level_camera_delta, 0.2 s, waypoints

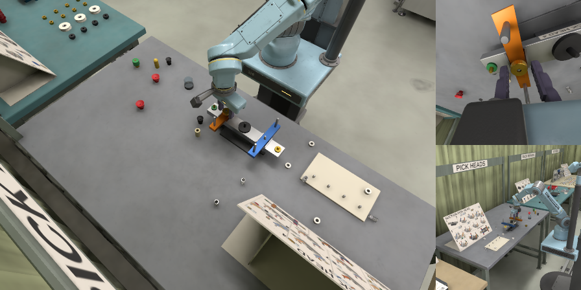R 20 685 539, -1 100 1, 70 1 -71, 35. Base. Camera 775, 1 86 50, 100 -1 0

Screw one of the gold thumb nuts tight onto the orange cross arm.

R495500487500400499500 B500500500
